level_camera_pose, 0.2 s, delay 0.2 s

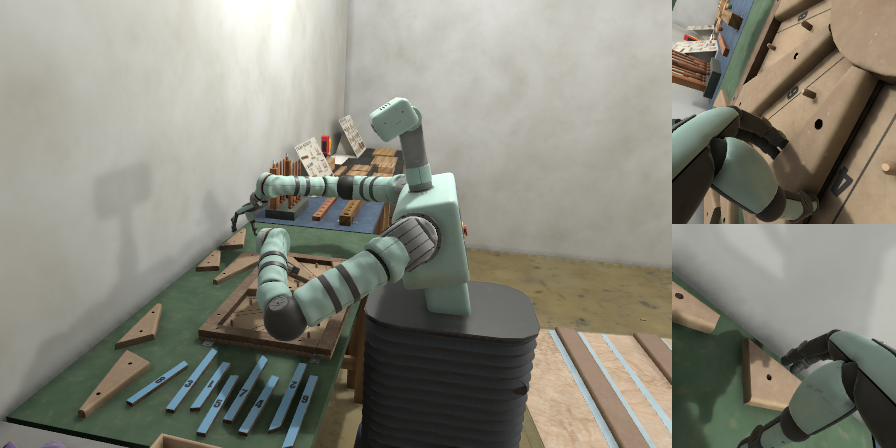R -304 574 1579, 0 100 0, -93 1 37, 77, tips 13 -6 105, 18 84 106, 4 84 105. L -157 614 1227, -26 97 5, -22 0 -98, 44, tips 13 -10 104, 18 -66 105, 3 -69 105. Base. Camera 638, 1 32 95, 100 -4 0
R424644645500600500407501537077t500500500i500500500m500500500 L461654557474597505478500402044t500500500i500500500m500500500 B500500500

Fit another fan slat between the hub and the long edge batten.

R424644645500600500407501537078m500501500 L461656557474597505478500402030t503467491i499520495m501512497
